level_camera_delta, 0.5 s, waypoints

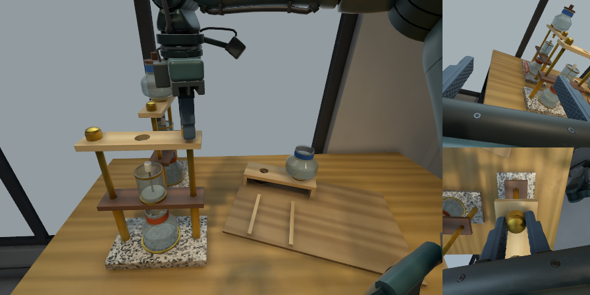R -61 155 360, 0 100 0, 26 0 -96, 26. L -416 194 106, 8 7 99, 98 -16 -7, 110. Base. Head -28 29. Camera 463, 0 48 88, 100 0 0

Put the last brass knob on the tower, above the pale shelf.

R501501500500523500475 L500500500 B500500500 E501500
